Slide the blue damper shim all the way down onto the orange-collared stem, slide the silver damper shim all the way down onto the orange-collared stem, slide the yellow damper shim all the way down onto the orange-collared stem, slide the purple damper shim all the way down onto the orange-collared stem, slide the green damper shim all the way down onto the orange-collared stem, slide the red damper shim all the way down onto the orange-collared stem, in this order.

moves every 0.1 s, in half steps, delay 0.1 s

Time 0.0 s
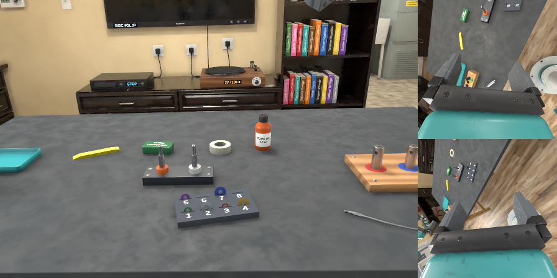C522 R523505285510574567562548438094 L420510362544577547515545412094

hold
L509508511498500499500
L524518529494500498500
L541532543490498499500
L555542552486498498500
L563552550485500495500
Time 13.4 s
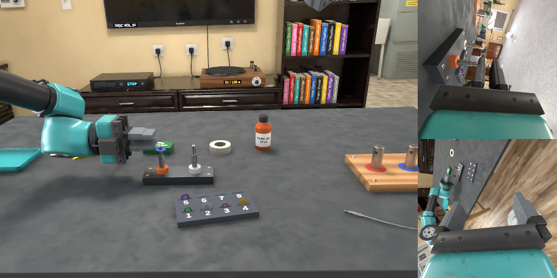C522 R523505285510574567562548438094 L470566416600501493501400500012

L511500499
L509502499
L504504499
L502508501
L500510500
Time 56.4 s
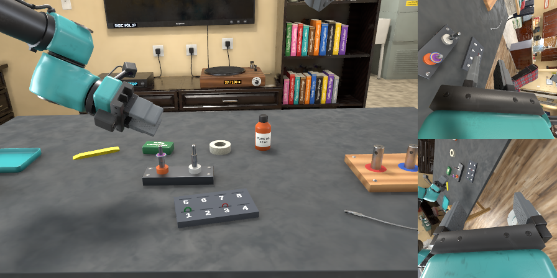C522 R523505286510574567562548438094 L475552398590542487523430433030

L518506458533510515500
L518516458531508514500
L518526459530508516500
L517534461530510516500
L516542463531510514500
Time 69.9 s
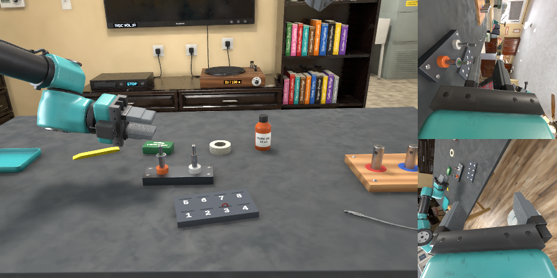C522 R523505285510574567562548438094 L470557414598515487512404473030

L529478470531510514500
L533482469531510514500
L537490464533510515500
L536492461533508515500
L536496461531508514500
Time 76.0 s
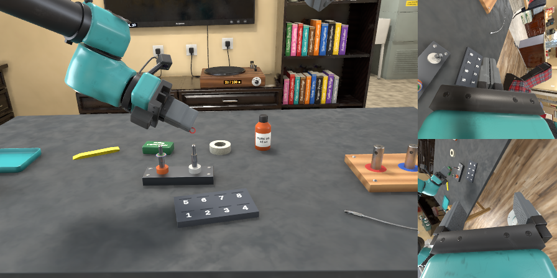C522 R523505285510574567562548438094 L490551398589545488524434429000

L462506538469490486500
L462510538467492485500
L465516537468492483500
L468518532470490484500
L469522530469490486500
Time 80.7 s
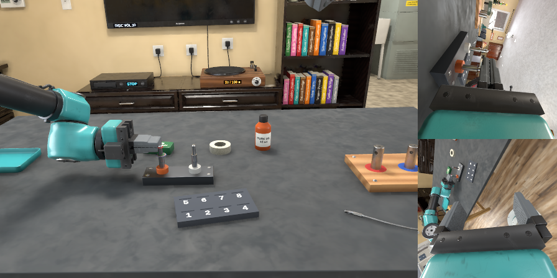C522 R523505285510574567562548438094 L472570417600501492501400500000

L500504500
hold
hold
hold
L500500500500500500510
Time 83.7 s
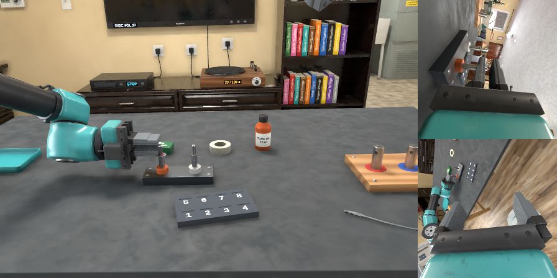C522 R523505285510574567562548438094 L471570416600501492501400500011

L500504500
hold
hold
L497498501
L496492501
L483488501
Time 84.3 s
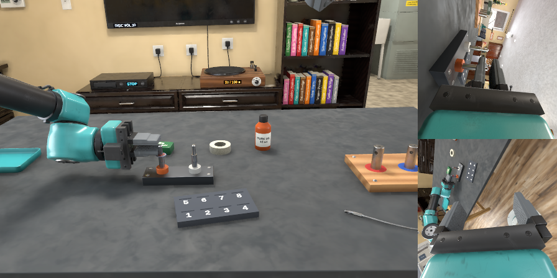C522 R523505285510574567562548438094 L471569416600501492501400500012

L470484503502500501540
L459472503500500500540
L454458504500500500540
L453454503500500500540
L453454503500500500540
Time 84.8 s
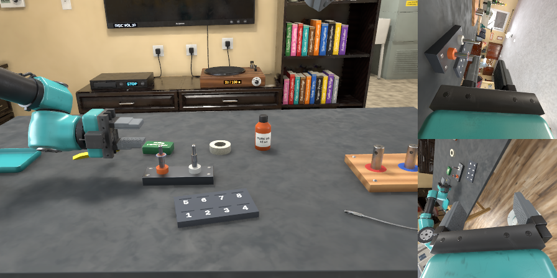C522 R523505285510574567562548438094 L460560417600501493501400500040

L454464504500500500540
L463478503500500500540
L479490499500500500536
hold
hold
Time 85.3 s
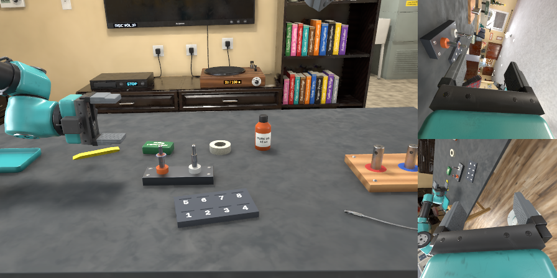C522 R523505285510574567562548438094 L452555417600501493501400500081

hold
hold
hold
hold
hold
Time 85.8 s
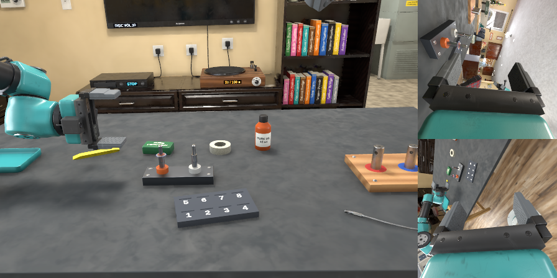C522 R523505285510574567562548438094 L452555417600501493501400500094

hold
hold
hold
hold
hold
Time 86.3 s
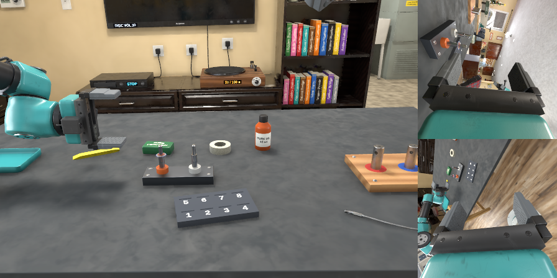C522 R523505285510574567562548438094 L452555417600501493501400500094

done
